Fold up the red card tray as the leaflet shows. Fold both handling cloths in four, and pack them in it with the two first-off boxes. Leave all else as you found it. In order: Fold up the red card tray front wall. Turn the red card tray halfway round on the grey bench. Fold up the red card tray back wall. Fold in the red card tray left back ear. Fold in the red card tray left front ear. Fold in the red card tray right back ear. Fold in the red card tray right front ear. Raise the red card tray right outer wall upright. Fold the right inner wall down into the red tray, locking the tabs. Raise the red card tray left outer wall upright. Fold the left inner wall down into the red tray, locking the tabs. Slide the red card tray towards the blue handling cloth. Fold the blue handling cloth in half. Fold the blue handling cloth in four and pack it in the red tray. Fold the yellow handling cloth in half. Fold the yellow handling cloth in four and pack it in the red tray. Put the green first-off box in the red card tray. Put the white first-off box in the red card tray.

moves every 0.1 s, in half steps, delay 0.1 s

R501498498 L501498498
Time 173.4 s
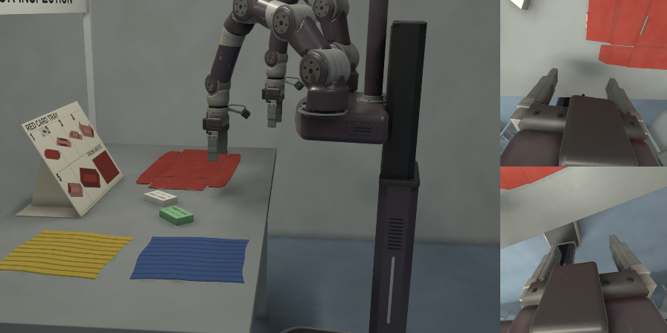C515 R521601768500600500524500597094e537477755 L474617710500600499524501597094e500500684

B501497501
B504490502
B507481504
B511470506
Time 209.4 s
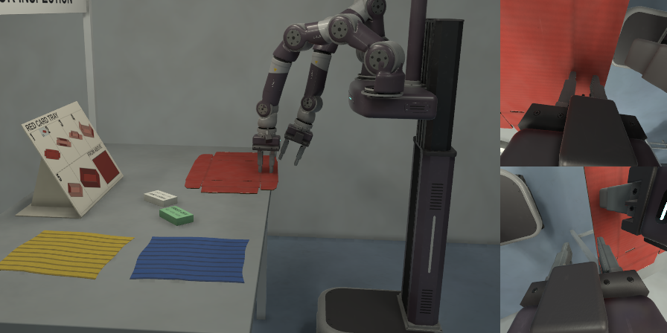C515 R535639783466594503406465506050e575519791 L515645768500600500599500485038e540524753

L475478506500496500500
L461488509500494500500
L451496511500494500500
L448496514500494500500
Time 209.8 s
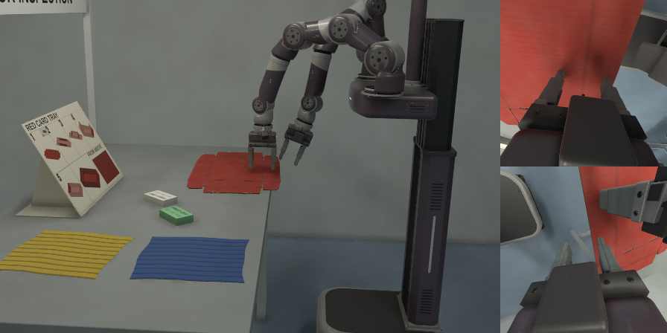C515 R535639783465594503406465506050e576519791 L510642769500600500599500488070e539524753

L445496515500494500500
L443498514501494503500
L443498514501494503500
L445498515
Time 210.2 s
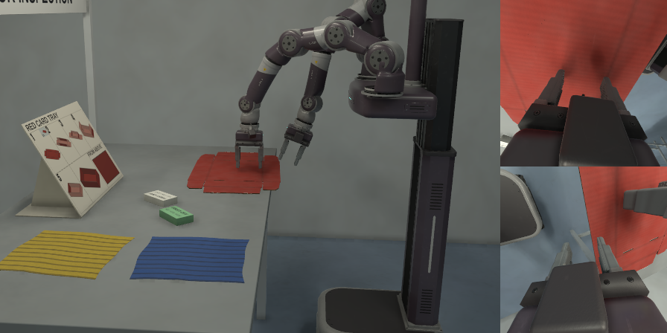C515 R535639783466594503406465506050e576519791 L498642772501600500600499492070e536530752

L450498514500496500500
L453500512500494500500
L465510508
L480520506
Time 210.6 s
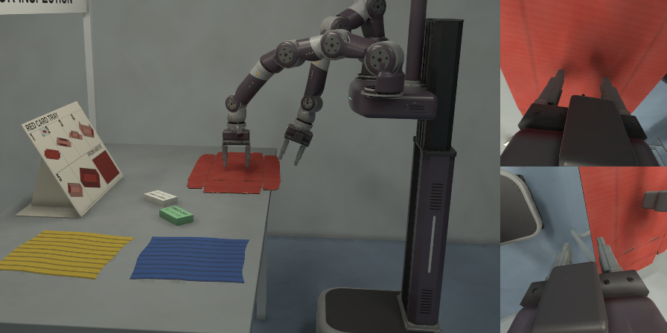C515 R535639783466594503406465506050e576519791 L487642774501600499600499496070e533539751

L492520503
L499512502
L507506499
L512506497
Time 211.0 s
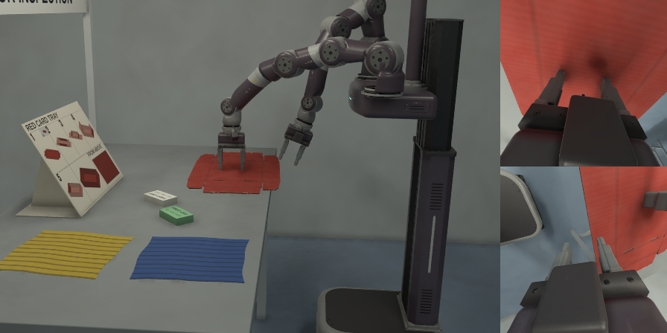C515 R535639783465594503406465506050e576519791 L484645775500600500600500496070e533546751

L521506497
L528506497500502500500
L533506495
L534506493500502500500
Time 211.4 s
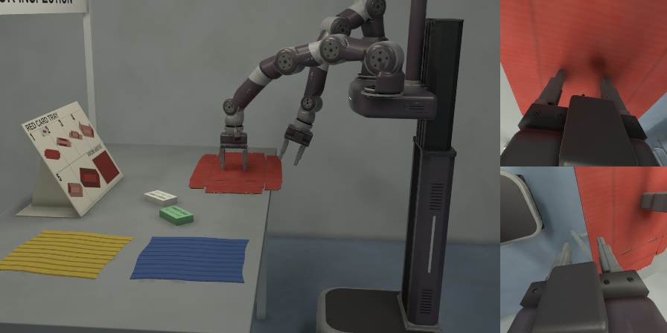C515 R535639783466594503406465507050e575519791 L486645775500600500600500496070e534543752

L534506493500502500500
L534506493500504500500
L534506493
L531506494
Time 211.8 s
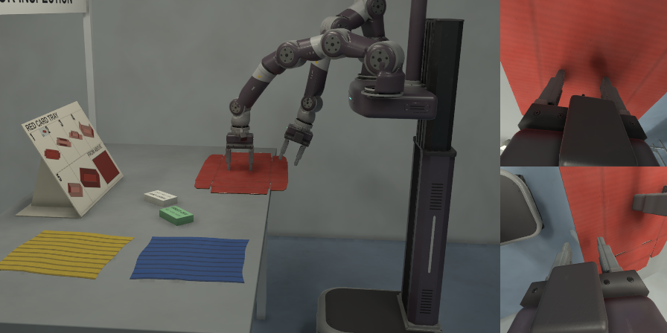C515 R535639783466594503406465506050e575519791 L492645774500600500600500494070e535538752

hold
hold
hold
R503504508499500502500 L505510498
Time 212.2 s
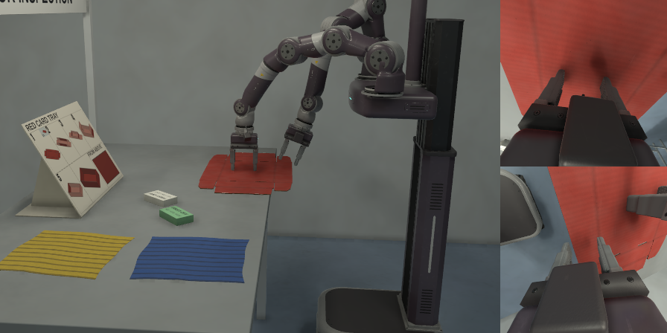C515 R535639783466594503406465506050e575519791 L495645774500600500600500493070e535535753

R505510513500500504500 L505512498
R506514516501500507500
R504514515500500509500
R503516517499500511500
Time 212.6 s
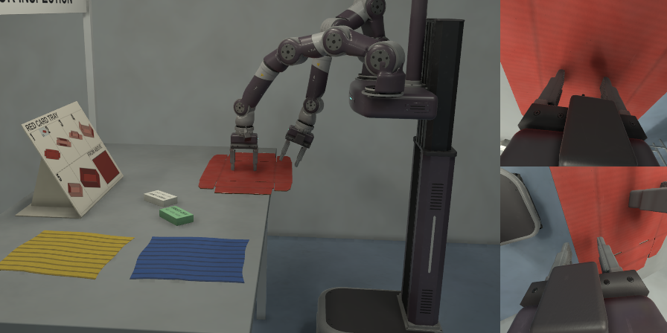C515 R536641785463593503407463506050e575521792 L495645774500600500600500493070e535536753

R501516516500500513500
R502516514502500514500
R499512511501500516500
R492508507501500516500
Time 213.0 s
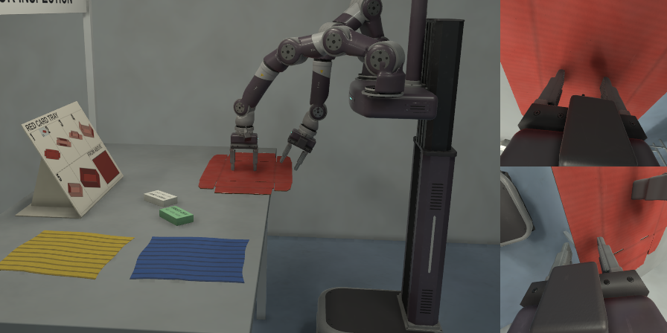C515 R536645788455589503411455506050e573525791 L495645774500600500600500493070e535536753

R489504506501500516500
R485500504501500516500
R485496504500500515500e491512496
R483488503499500511500
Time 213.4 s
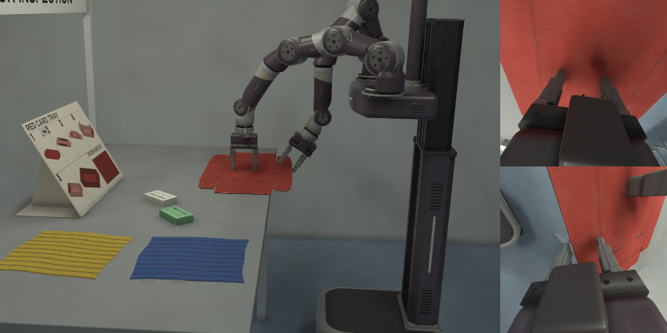C515 R534646790445583504417444506050e573529791 L495645774500600500600500493070e535536753

R479478503501500507500
R478470501
R474464499
R472464498500500500500 L510512498
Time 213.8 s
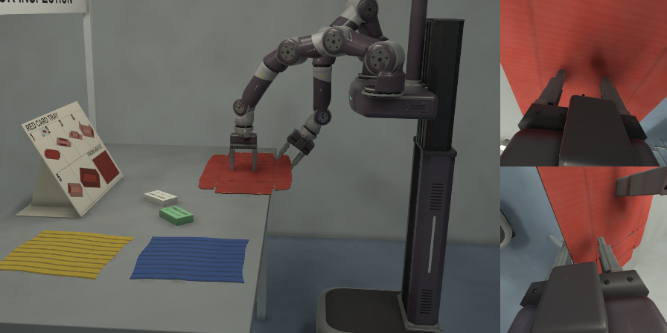C515 R531643791441580504420441505051e571527791 L494645774500600500600500493070e535536753

R469468497498500499500
R467472496498502499500
R464476497498502499500
R465482499499502497500
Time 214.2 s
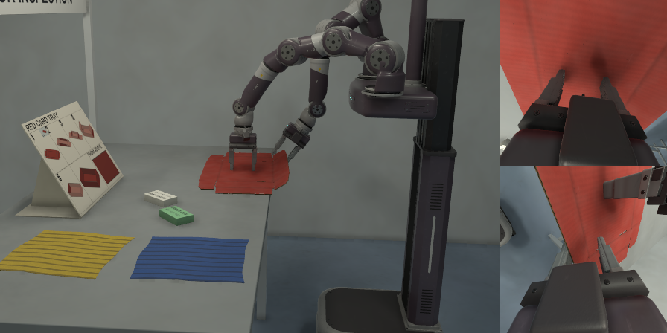C515 R527637791443582504418443505051e571521793 L494645774500600500600500493069e535536753

R467486500500500496500
R470490499500500496500e479490503 Le502508501
R471492500499502497500
R478496499
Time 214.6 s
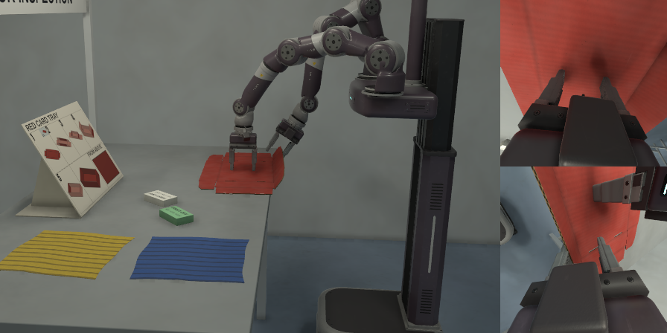C515 R522634791447585503415447505051e568518794 L494645774500600500600500493069e535536753

R483498499
hold
hold
R495490496 L508516497
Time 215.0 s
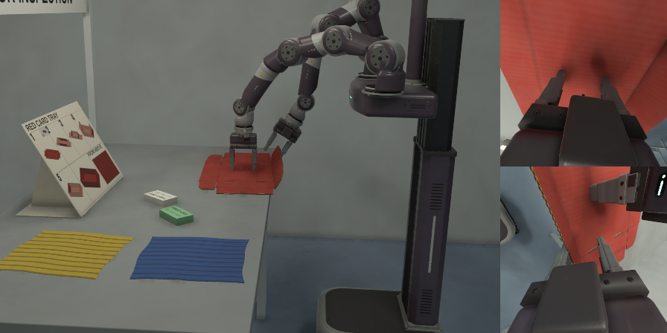C515 R521634792449586503414449505051e567517795 L494645774500600500600500493069e535536753

R502480495 L508520497
R502474495 L508520497
R497474497
R487478499
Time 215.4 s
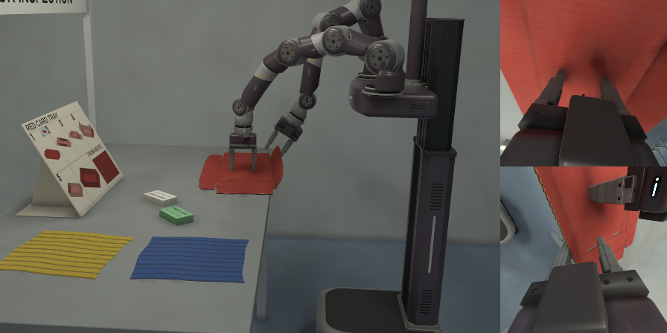C515 R522632791448585504415448505051e568515794 L494645774500600500600500493070e535537753

R478480499
R471484500
R467488500
R467492500
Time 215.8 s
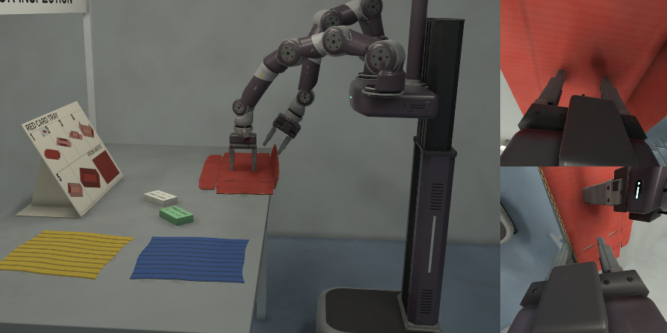C515 R519629791448585504415448505051e568513795 L494645774500600500600500493070e535537753

R469496501
R469500501
R468504503
R471506502
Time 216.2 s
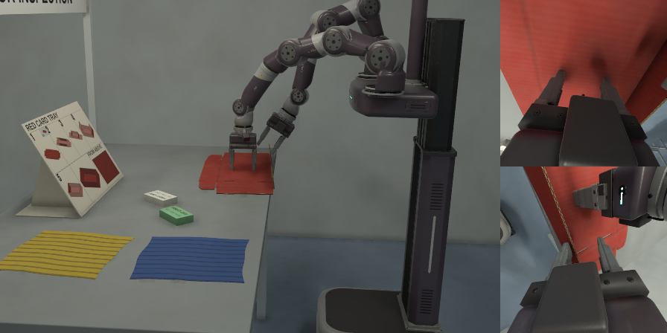C515 R513629791448585504415448506050e565514796 L494645774500600500600500493070e535537753

R475508502
R484504501
hold
hold
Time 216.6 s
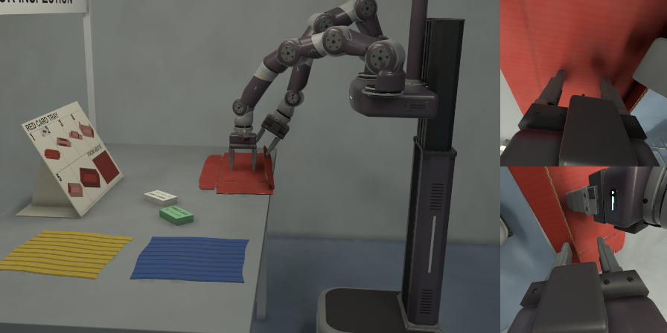C515 R509630792448585503415448506050e563516796 L494645774500600500600500493070e535537753

R506492501
R521488498
R528488497500500500500
R529492498500500496500
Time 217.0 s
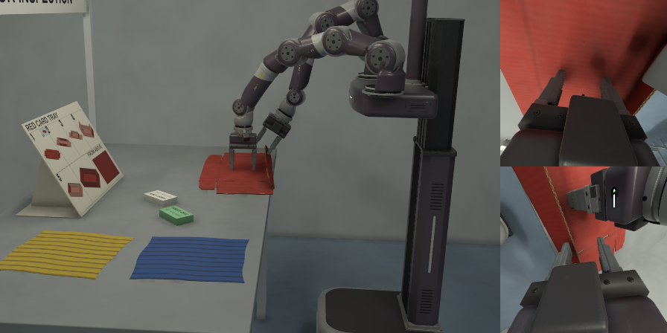C515 R511629792447585504415447506050e565515796 L494645774500600500600500493070e535537753

R529498498499500493500
R530504496500500491500
R528506495501500489500
R524508496499500488500
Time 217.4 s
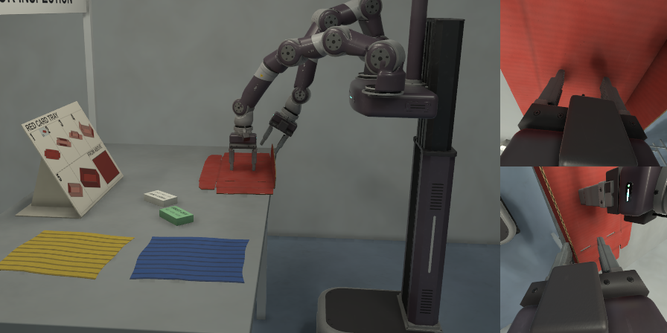C515 R518628791451587503413451506050e567512796 L494645774500600500600500493070e535537753

R514506498
R506502501500500496500
hold
R500498500500500500500
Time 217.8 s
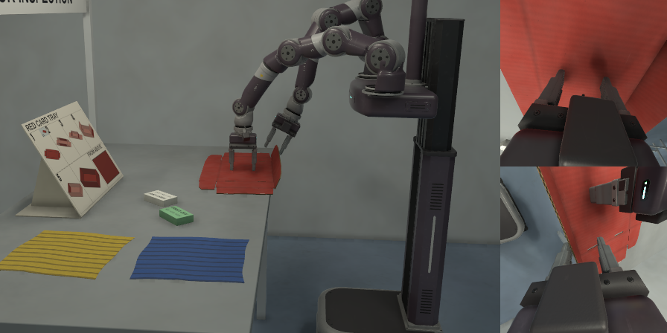C515 R521630791456590503410456506050e567512795 L494645774500600500600500493070e535537753

hold
hold
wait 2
R498500499
R496500498
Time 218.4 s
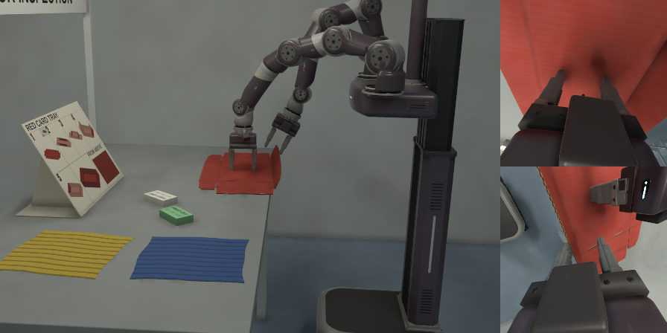C515 R521630791456590503410456506050e567512795 L494645774500600500600500493070e535537753

hold
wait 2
L505508498
L499498497
R500500500 L483494499
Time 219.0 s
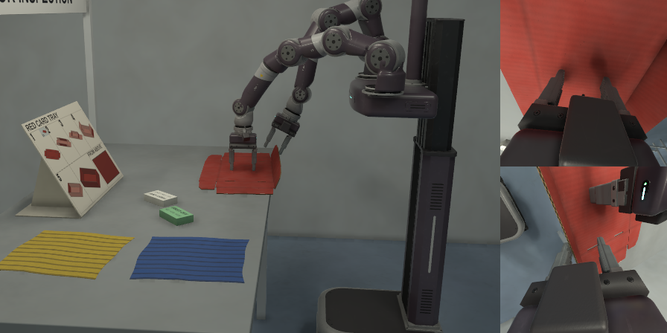C515 R521630791456590503410456506050e566512795 L494645774500600500600500493070e535537753

L467496500
L473506501
R500498500 L488518501
R490494502500500504500 L498518499
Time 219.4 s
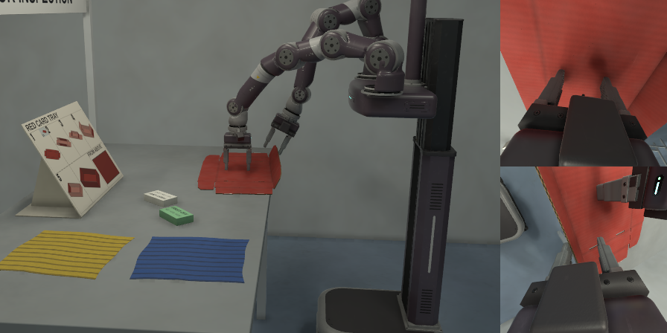C515 R520630791456590503410456506050e567512795 L489645774500600500600500493070e534540752

R479492503501500512500
R467492505500500513500
R462496502500500513500
R459502503500500509500
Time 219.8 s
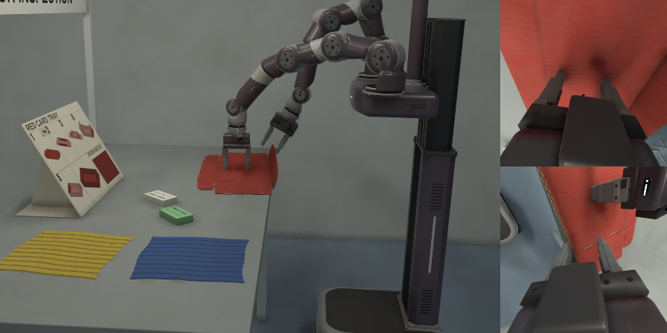C515 R517628791451587503413451506050e567513796 L488645774500600500600500493070e534542752

R461508504
R463512503
R466516502
R471518502
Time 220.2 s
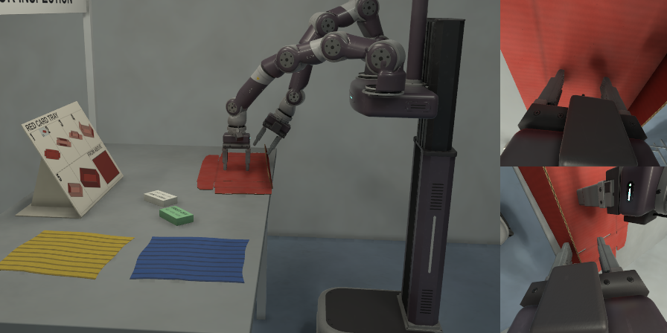C515 R510630792448585503415448506050e564516797 L488645775500600500600500493071e534542752

R477520503
R484518501
R490514502
R495510502
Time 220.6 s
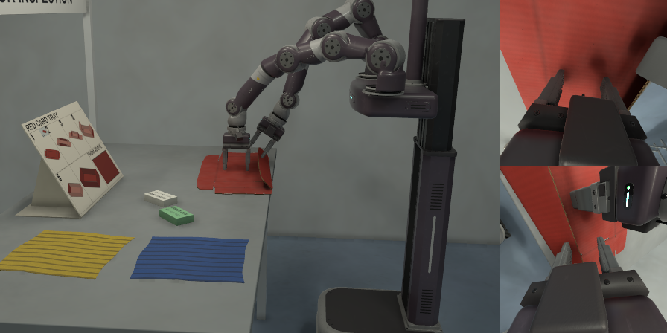C515 R505633792447585503415447506050e561520797 L488645775500600500600500494071e534542752

hold
hold
hold
hold
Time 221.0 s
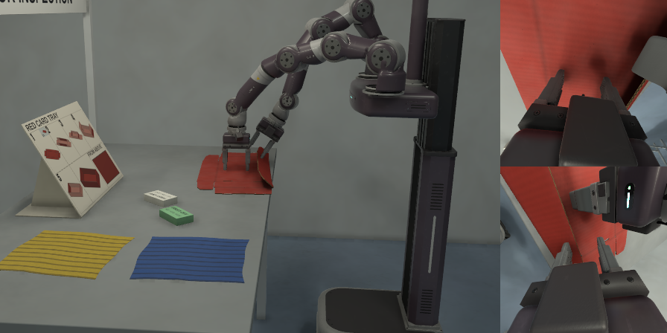C515 R504633792447585503415447506050e561521797 L488645775500600500600500494071e534542752

hold
hold
R508496501
R520484500
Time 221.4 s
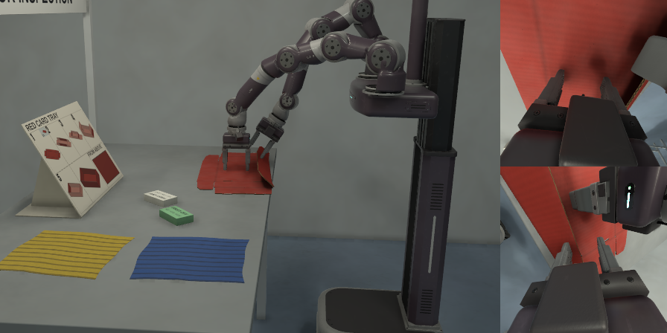C515 R504633792447585503415447506050e561521797 L488645775500600500600500494071e534542752

R529480500
R534480498
R539486496502500496500
R541494497501500492500
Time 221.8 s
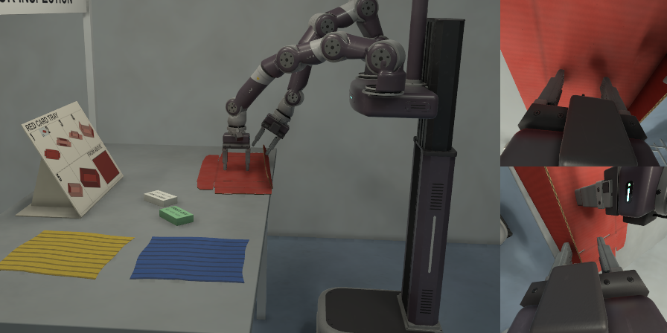C515 R510629792447585503415447506050e565516797 L488645775500600500600500494071e534542752

R540502499500500487500
R537506497499500484500
R523506497499500488500
hold
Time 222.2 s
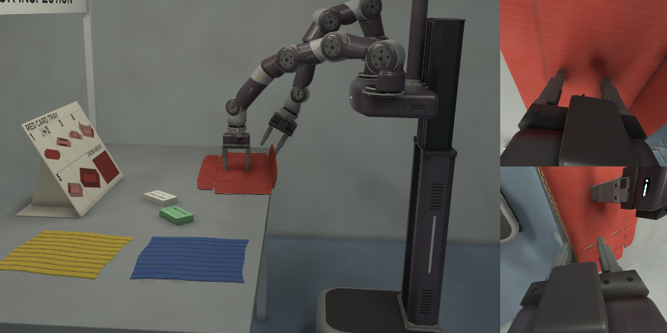C515 R518629791454589503411454506050e566512796 L488645775500600500600500494071e534542752

hold
hold
hold
R489498519501500512500e506508511
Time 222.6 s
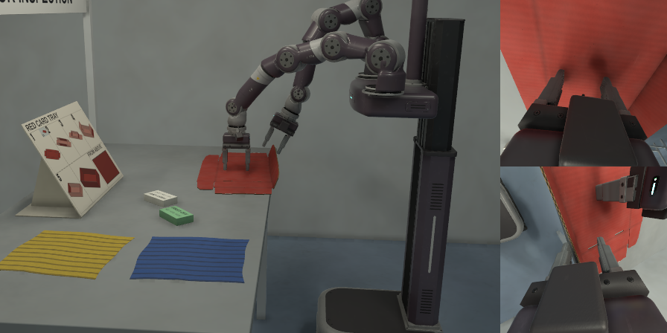C515 R519629791456590503410456506050e566512796 L488645775500600500600500494071e534542752

R480494535502500521500e510512522
R467494533500500515500
R454496523
R449504512501502503500
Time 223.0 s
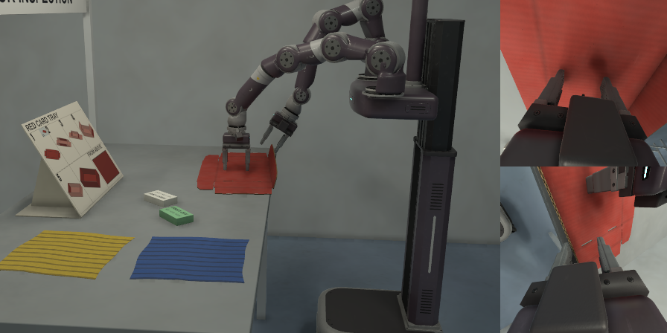C515 R516628796448585503415448505050e567514799 L488645775500600500600500494070e534542752

R451512506
R454522503
R459528503
R470530504
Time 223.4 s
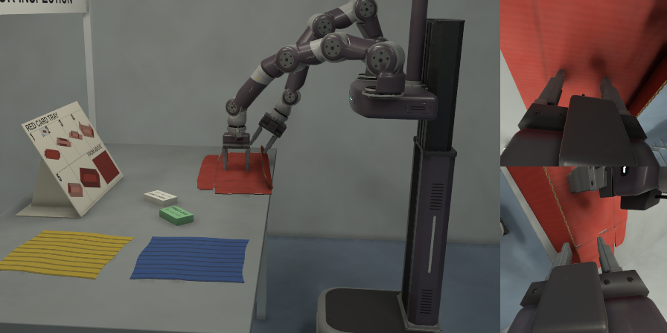C515 R506631798447585503415447506050e562518801 L488645775500600500600500494070e534542752

R479528503
R484534501
R483542503
R496502500500500500500 L496502500
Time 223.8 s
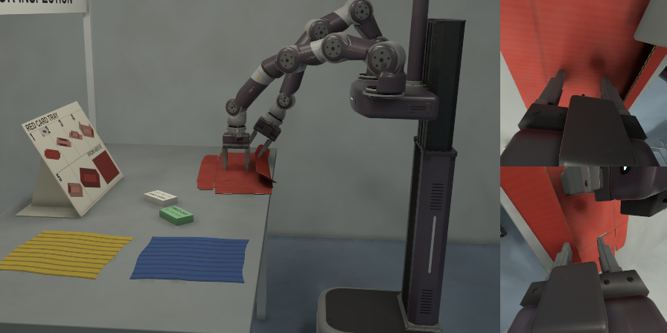C515 R502634798448585503415447506049e560522801 L488645775500600500600500493069e534543751

R496502500500500500500
R491508500
hold
R503508499
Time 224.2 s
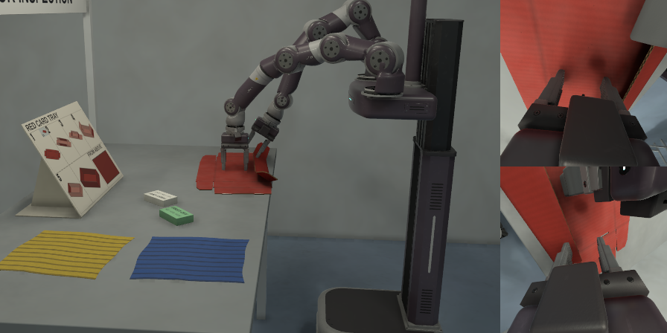C515 R500634798449586502414449506050e560522802 L487645775500600500600500493070e534542751

hold
hold
hold
hold
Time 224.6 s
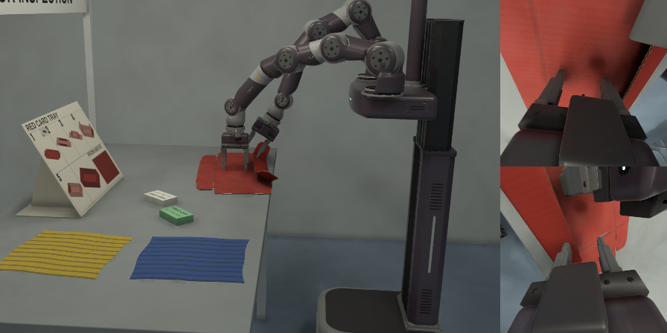C515 R500634798448585502415448506050e560522802 L487645775500600500600500493070e534542751

R506490501
R512470499e520476500
R522458499e534470502
R532458497500500500500
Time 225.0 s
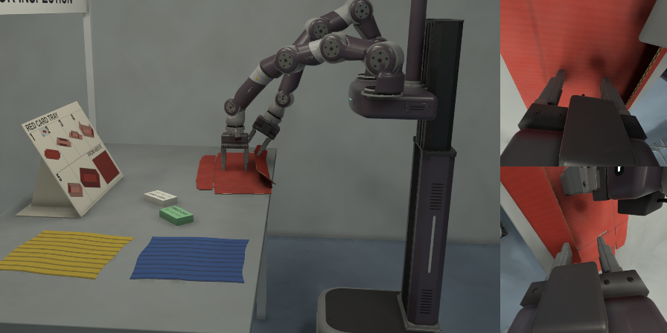C515 R501632798448586502415448506050e562520802 L487645775500600500600500493070e534542751

R544464496501500498500
R551472495500500496500
R555486494500500491500
R556496497499500488500
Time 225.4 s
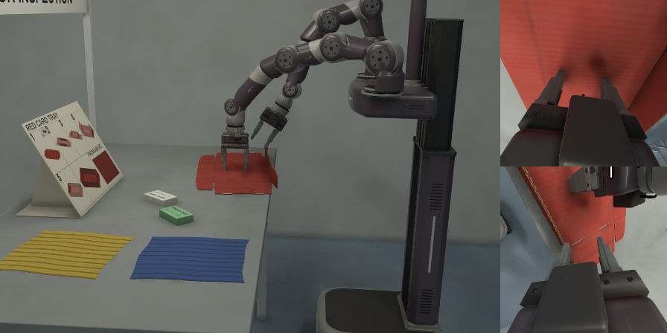C515 R509624798449586502414449506050e569512802 L487645775500600500600500493070e534542751

R558494502500500487500
R555486505501500489500
R535488505
R514496502499500497500
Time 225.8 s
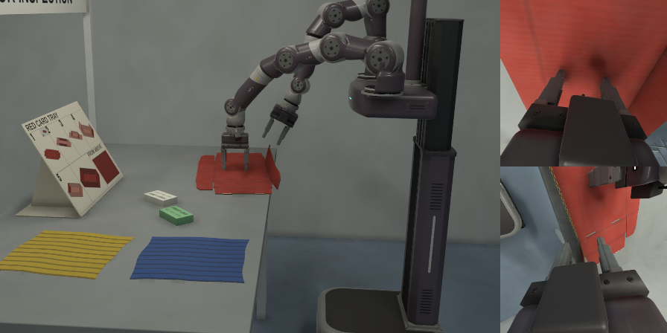C515 R521622798456590502410456506050e573506802 L487645775500600500600500493070e534542751

hold
hold
hold
hold
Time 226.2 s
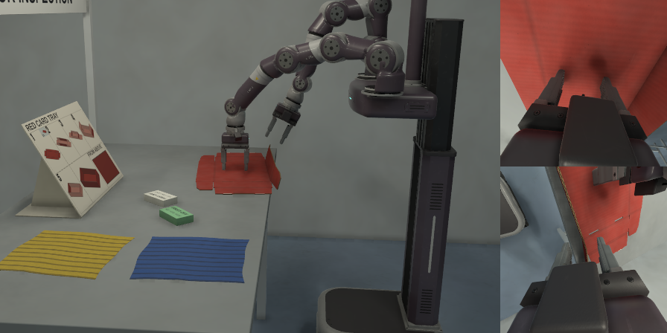C515 R522621799457590501410457506050e574506803 L487645775500600500600500493070e534542751

hold
R505498498
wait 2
R500500500
hold
